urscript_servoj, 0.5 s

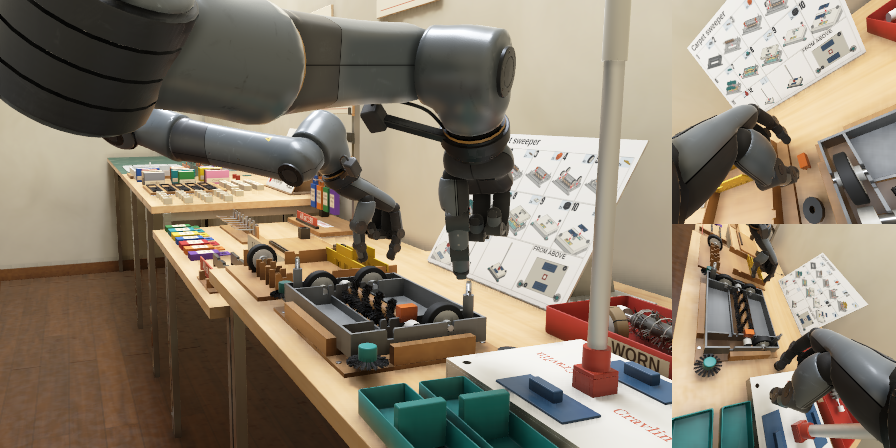R joints -1 58 -20 126 58 -57 -11, 465 -219 974, 1 -1 -100, 65 76 0, 16, tips 17 24 123, 25 68 125, 6 44 75, -13 40 66. L joints 14 43 -46 104 5 -66 70, 548 205 895, -1 0 -100, -97 -23 1, 21, tips 16 -20 124, 26 -72 125, 6 -44 75, -13 -40 67. Torso joints 796. Base. Camera 84 -846 1130, 34 92 -16, 94 -35 0
servoj([-0.0254, 1.0039, -0.3552, 2.1924, 1.0121, -0.9898, -0.1983]) # right
rq_move(213) # right
set_thumb([0.017, 0.024, 0.123]) # right
set_index([0.025, 0.068, 0.125]) # right
set_middle([0.006, 0.044, 0.075]) # right
set_ring([-0.013, 0.040, 0.066]) # right
servoj([0.2520, 0.7421, -0.8059, 1.8090, 0.0902, -1.1592, 1.2267]) # left
rq_move(198) # left
set_thumb([0.016, -0.020, 0.124]) # left
set_index([0.026, -0.072, 0.125]) # left
set_middle([0.006, -0.044, 0.075]) # left
set_ring([-0.013, -0.040, 0.067]) # left
set_torso([0.796])
set_base([0.000, 0.000, 0.0000])

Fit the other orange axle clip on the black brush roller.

servoj([-0.0257, 1.0032, -0.3555, 2.1901, 1.0125, -0.9899, -0.1984]) # right
set_thumb([0.017, 0.023, 0.124]) # right
servoj([0.2492, 0.7206, -0.8276, 1.7454, 0.0601, -1.1057, 1.2435]) # left
rq_move(199) # left
set_index([0.025, -0.072, 0.126]) # left
set_ring([-0.013, -0.040, 0.068]) # left
set_base([0.000, 0.000, -0.0002])
